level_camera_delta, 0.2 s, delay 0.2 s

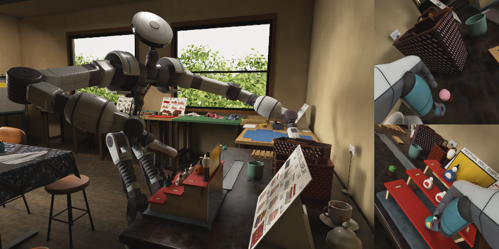R -76 368 965, 6 100 1, 100 -6 7, 0, tips 22 44 153, 24 74 155, 9 56 79. L 678 413 1520, -1 100 -6, 4 6 100, 29, tips 21 -24 153, 22 -92 155, 9 -55 93. Base. Camera 496, 0 15 99, 100 -1 0

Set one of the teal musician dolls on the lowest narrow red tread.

R499502500499502501499t501506498i501494499m500500500 L497504496500500500500t500500500i499499500m500500500 B500500500
